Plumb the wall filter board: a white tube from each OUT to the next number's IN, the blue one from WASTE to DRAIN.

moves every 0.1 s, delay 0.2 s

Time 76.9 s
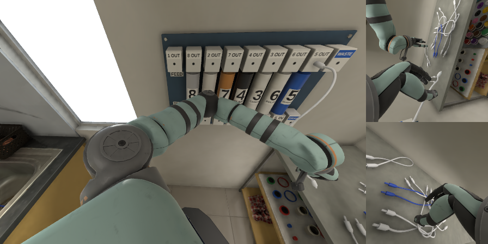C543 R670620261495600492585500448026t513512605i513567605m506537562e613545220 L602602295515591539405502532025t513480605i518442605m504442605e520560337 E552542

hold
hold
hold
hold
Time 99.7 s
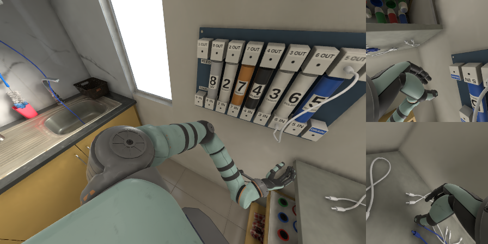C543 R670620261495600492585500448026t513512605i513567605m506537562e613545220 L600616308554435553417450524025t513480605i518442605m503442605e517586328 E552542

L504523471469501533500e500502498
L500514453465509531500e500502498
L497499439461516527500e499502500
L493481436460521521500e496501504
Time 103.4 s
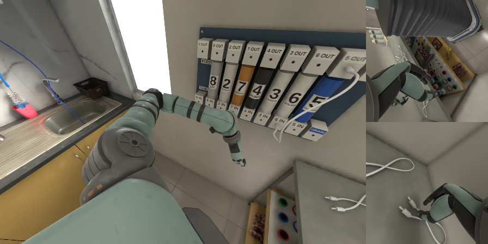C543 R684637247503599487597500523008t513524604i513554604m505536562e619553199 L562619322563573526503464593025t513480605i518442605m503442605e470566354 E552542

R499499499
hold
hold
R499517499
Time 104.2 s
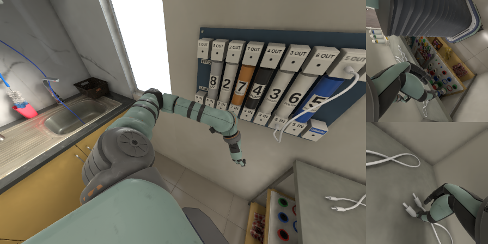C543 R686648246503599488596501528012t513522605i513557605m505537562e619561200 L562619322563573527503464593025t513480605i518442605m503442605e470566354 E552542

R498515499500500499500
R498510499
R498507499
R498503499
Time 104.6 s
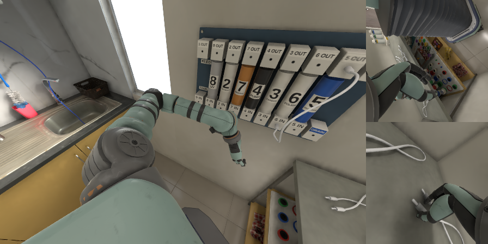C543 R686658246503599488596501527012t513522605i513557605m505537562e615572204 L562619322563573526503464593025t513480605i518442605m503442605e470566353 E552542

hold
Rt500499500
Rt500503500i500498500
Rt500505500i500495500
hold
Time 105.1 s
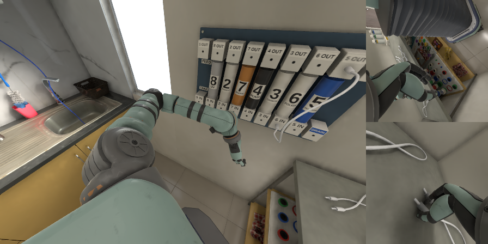C543 R687659246503599488596500527012t512522605i513557605m505537562e615574206 L563619322563573526503464593025t513480605i518442605m503442605e470566354 E552542

Rt500506500i500494500
Rt501506500i501494500
Rt501506500i501493500
Rt500506499i501492499
Rt500502499i501495499
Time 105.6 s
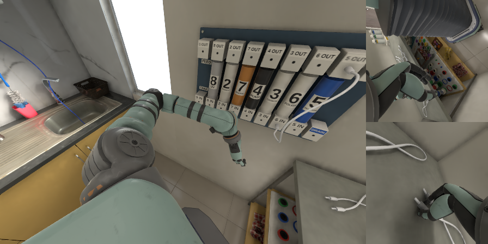C543 R687659246504599488596500527005t513527605i513554606m505537562e615574206 L563619322563573526503464593025t513480605i518442605m503442605e470566353 E552542

Rt501511496i503486495m500500499
Rt502520492i504477490m500500497
Rt503526488i506471485
Rm500500497
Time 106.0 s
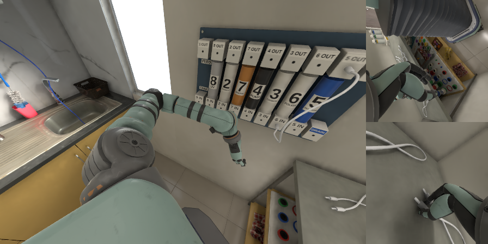C543 R687659246504599488596499527002t513529604i513552606m505537562e615574206 L563619322563573526503464593025t513480605i518442605m503442605e470566353 E552542

Ri504473486m500500497
hold
Ri505474487m500500497
R497500498
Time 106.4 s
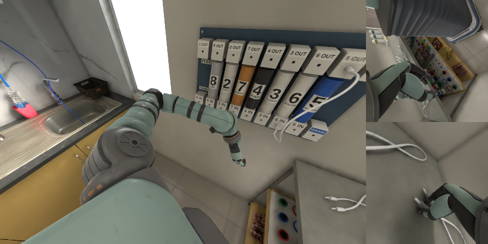C543 R687659246504599488596499527001t512530604i513550605m505537558e614574206 L563619322563573526503464593025t513480605i518442605m503442605e470566353 E552542

R497494498
R497485499t504525488m500500498
R499469499t504523490i504476489m500500498
R498456499t503515495i502483494m500500498
R497450499t503517494i503482493m500501498
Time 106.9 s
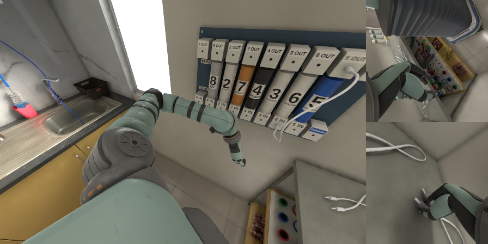C543 R686656246503599488596500527001t512530604i514550605m506537555e616571204 L562619322563573526503464593025t513480605i518442605m503442605e470566353 E552542

R497450499500501500500t503520492i504479491
R494451501500503501500t503523490i504477489
R491451504501504501500t503525488i503474487
R486452506502507500500t503526488i504474487
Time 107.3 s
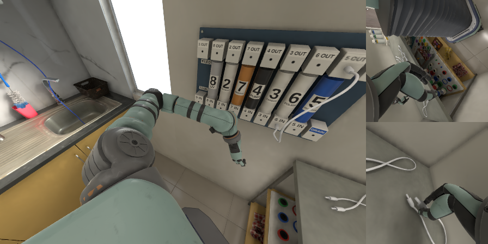C543 R686637246504599488596499527002t513529604i515550606m506538553e620553197 L562619322563573526503464593025t513480605i518442605m503442605e470566354 E552542

R481453508503510500500t504526488
R476454511503512500500
R472454513503514500500
R470455514504516500500
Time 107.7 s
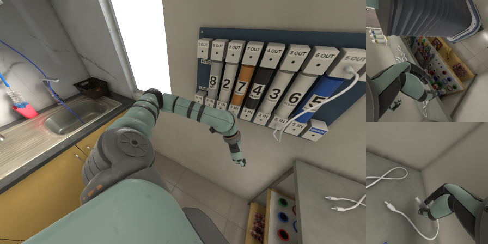C543 R680616249503600491599499516001t513530604i514550606m506538553e619537193 L562619322563573526503464593025t513480605i518442605m503442605e469566354 E552542

R469456515505517500500
R468456516504517501500
R469457515504517501500
R471459514504516500500
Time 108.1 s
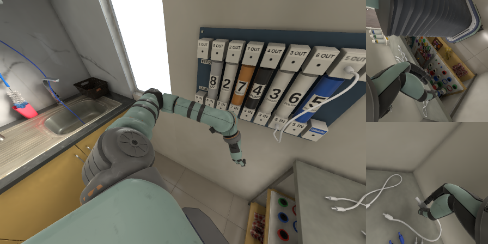C543 R668597255502600498600498493001t513530604i514550606m506538553e616524194 L562619322563573526503464593025t513480605i518442605m503442605e470566354 E552542

R473461512503514500500
R479463510503511500500
R484464507502508500500
R489464504501506501500
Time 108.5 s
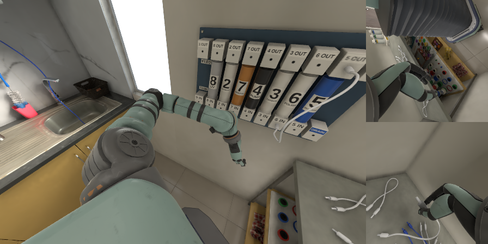C543 R656580262502600503595499470001t513530604i514550606m506538553e611513198 L562619322563573526503464593025t513480605i518442605m503442605e470566353 E552542

R492463502501504501500
R495464501500502500500
R498465500500501500500
R499467499
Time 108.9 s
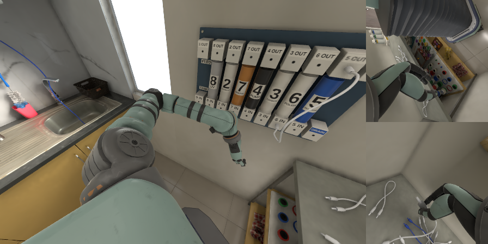C543 R650564264502600506592500461001t513530604i514550606m506538553e606505200 L562619322563573526503464593025t513480605i518442605m503442605e470566353 E552542

R499468498
R500468499
R500470499
R499481499
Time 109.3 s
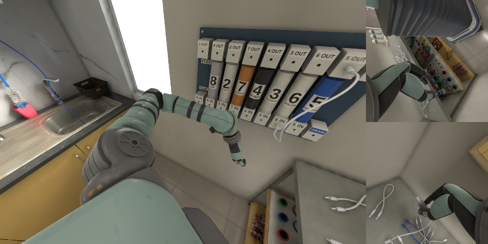C543 R650549265502600506592501460001t513530604i514550606m506538553e602499200 L562619322563573526503464593025t513480605i518442605m503442605e470566353 E552542

hold
hold
hold
hold
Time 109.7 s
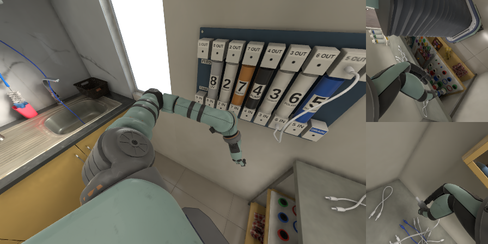C543 R650541265502600506592501460001t513530604i514550606m506538553e600497201 L563619322563573526503464593025t513480605i518442605m503442605e470566353 E552542

hold
R500499497
hold
hold
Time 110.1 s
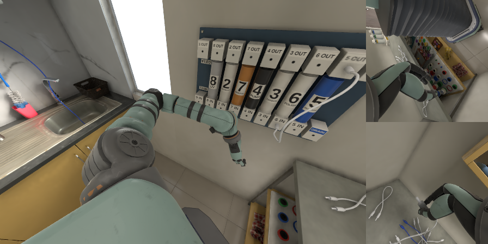C543 R650542265502600506592500460001t513530604i514550606m506538553e599497201 L562619322563573526503464593025t513480605i518442605m503442605e470566353 E552542

hold
hold
hold
E498502
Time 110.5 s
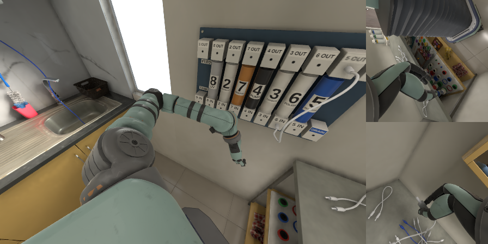C543 R650542265502600506592500460001t513530604i514550606m506538553e600497201 L562619322563573526503464593025t513480605i518442605m503442605e470566353 E552542

E485513
E464530
E451541
E457536
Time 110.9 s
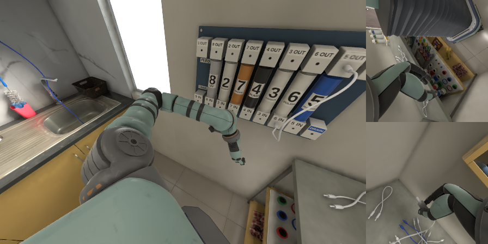C544 R650541267502600506592500462001t513530604i514550606m506538553e600496203 L561618323562573527502464593025t513480605i518442605m503442605e468566353 E551543

Rt505526487
hold
hold
hold
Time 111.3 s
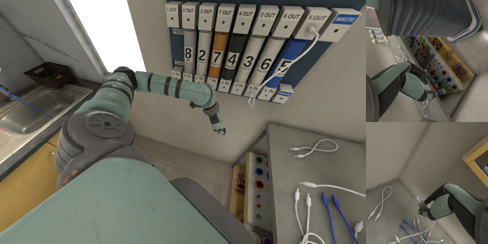C552 R641538295501600506598500479001t514530604i514550606m506538553e603493222 L543615334556573538485464592025t513480605i518442605m503442605e446563347 E541551

hold
hold
Rt502525488
hold
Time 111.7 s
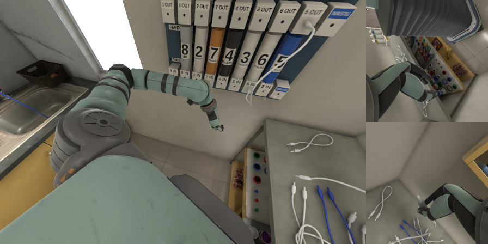C553 R640538297501600506598500480001t516530604i514550606m506538553e603493224 L542615335556573539484464592025t513480605i518442605m503442605e445563346 E540552

hold
hold
hold
Rt500525488
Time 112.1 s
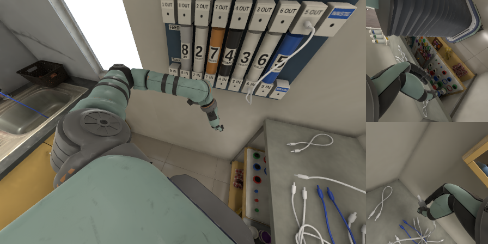C553 R640538297501600506598500480001t516530604i514550606m506538553e603493224 L542615335556573539484464592025t513480605i518442605m503442605e445563346 E540552

hold
hold
hold
hold
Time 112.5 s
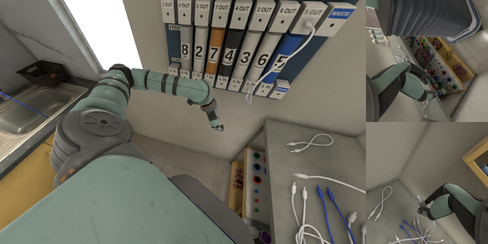C553 R640538297501600506598500480001t515530604i514550606m506538553e603493224 L542615335556573539484464592025t513480605i518442605m503442605e445563346 E540552

hold
hold
hold
L517500483501500499500
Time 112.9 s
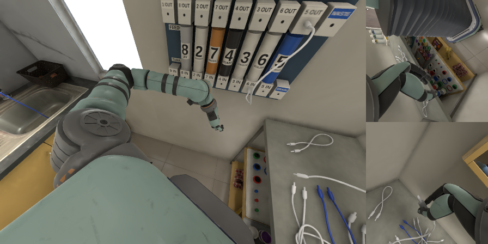C553 R640538297501600506598500480001t515530604i514550606m506538553e603493224 L542615335556573539484464592025t513480605i518442605m503442605e445563346 E540552

L533501466502500499500
L539500460502501499500
L539500461502501499500
L539500461502501498500
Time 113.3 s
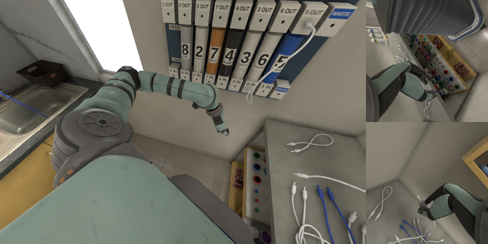C553 R640538297501600506598500480001t515530604i514550606m506538553e604493224 L550616328556572540484463591025t513480605i518442605m503442605e454566347 E540552

L537500461503501498500
L536500461
L537500461502500498500
Rt500525489i505473487 L538501461502501498500
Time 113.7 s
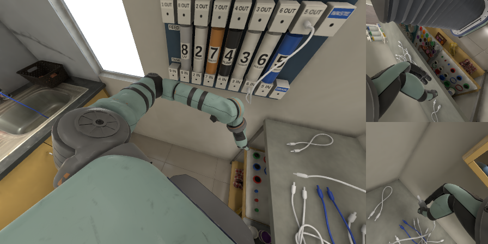C553 R640538297501600506598500480001t515530604i514550606m506538553e603493224 L567617311558570542484460590025t513480605i518442605m503442605e474572345 E540552

L537501462502501498500
L537501462502501498500
L537500462502501498500
L537500462502501498500e540504465
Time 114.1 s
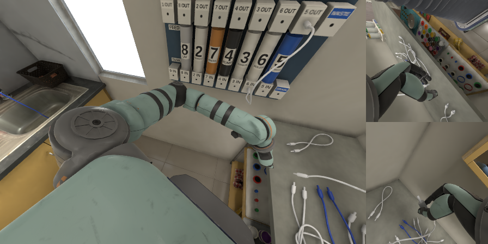C553 R640538297501600506598500480001t514530604i513550606m506538553e603493224 L584617294560568543484457589025t513480605i518442605m503442605e496575336 E540552

L537501462502501498500e537503462
L537502464502501498500e535500459
R498498499 L536504468502501499500e532492460
L530510486e524486472
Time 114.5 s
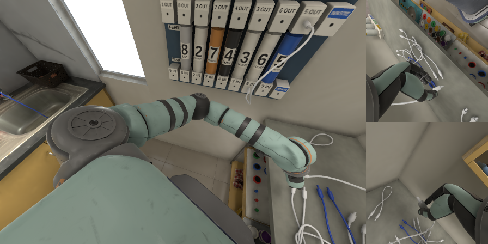C553 R640538297501600507598500480002t513529604i513550606m506538553e603493224 L601618278562565545484454588025t513480605i518442605m503442605e514576321 E540552

L523516505e515486484
L518516513500500499500e510490489
L515514514e508494488
L510509510e504495491
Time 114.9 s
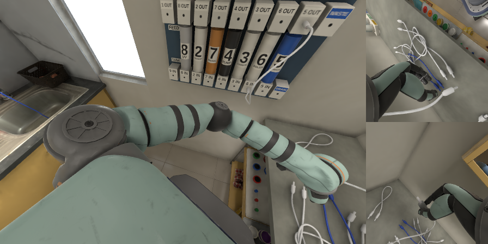C553 R640538297501600507598501480002t513529604i513550606m506538553e602493225 L615624271562564546485453587025t513480605i518442605m503442605e525571308 E540552

L505504505e503496494
L501501502500500499500e502497497
L499499501e502498499
Le501498500
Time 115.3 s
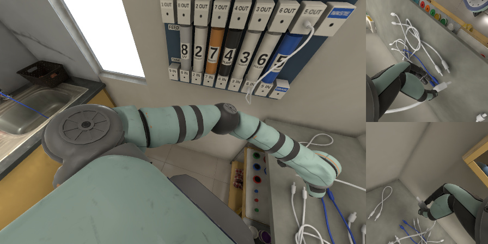C553 R640538297501600507598500480002t513529604i513550606m506538553e603493224 L621629275562563546485453587025t513480605i518442605m503442605e528568303 E540552

hold
hold
hold
hold
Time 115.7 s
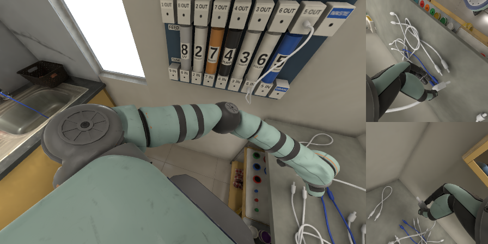C553 R640538297501600507598501480002t513529604i513550606m506538553e603493224 L621629276563563546484453587025t513480605i518442605m503442605e528567304 E540552

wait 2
L497498500
hold
Rt502527488i505474487
hold
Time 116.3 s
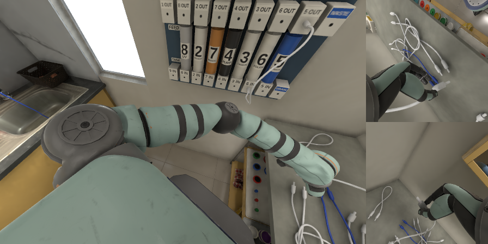C553 R640538297501600507598501480002t513529604i513550606m506538553e603493224 L621629275563563546484453587025t513480605i518442605m503442605e528567304 E540552

hold
hold
hold
Rt505526488
